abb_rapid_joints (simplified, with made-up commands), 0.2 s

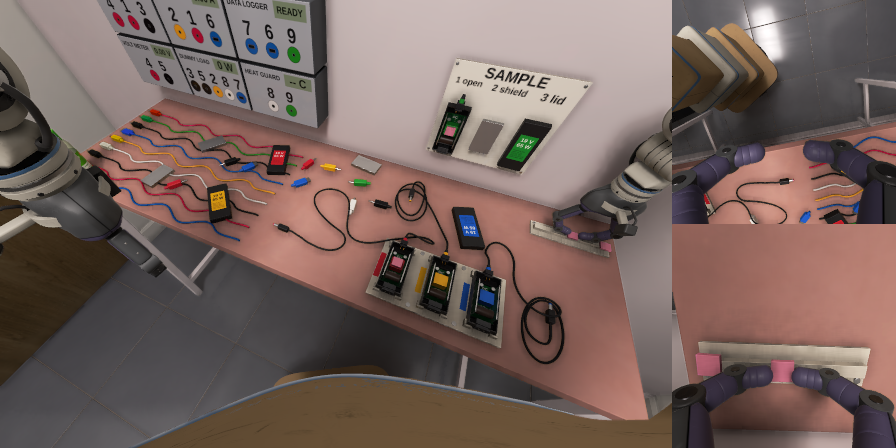R joints 100 62 -126 66 -67 15 35, 367 -579 12, 0 0 -100, 50 87 0, 15, tips 0 -18 129, 0 14 130. L joints 135 35 -111 132 -70 30 56, 289 231 206, 0 0 -100, 64 77 0, 32, tips 0 25 130, 0 -24 131. Torso joints 601. Base. Head -6 54. Camera 89 -9 524, 58 -6 -81, -10 -99 0
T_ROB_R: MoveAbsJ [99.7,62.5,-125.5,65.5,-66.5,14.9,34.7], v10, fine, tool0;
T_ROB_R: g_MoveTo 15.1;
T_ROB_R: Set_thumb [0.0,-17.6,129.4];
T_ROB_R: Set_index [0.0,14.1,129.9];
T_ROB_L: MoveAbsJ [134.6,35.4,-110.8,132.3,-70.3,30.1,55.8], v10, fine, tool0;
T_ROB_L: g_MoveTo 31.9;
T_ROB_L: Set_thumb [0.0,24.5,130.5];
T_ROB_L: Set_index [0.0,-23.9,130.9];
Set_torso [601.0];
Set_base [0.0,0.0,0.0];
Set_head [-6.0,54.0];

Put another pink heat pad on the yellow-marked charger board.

T_ROB_R: g_MoveTo 0.1;
T_ROB_R: Set_thumb [0.0,-14.3,128.2];
T_ROB_R: Set_index [0.0,9.1,127.7];
T_ROB_L: g_MoveTo 31.6;
T_ROB_L: Set_thumb [0.0,25.1,130.2];
T_ROB_L: Set_index [0.0,-24.4,130.7];
Set_base [-0.1,-0.1,0.0];
